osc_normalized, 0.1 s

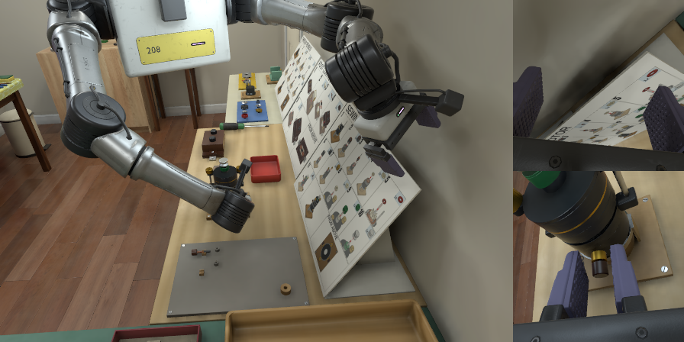R 366 17 872, -88 17 -45, 33 90 -30, 24. L 701 254 1131, 11 60 -79, 21 -79 -57, 94. Base. Camera 1088 -167 1415, -79 30 -53, 38 92 -5

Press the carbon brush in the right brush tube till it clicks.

[0.030, -0.020, -0.030, 0.000, 0.000, 0.000, 0.49, 0.000, 0.000, 0.000, 0.000, 0.000, 0.000, -1.00, 0.000, 0.000, 0.000]
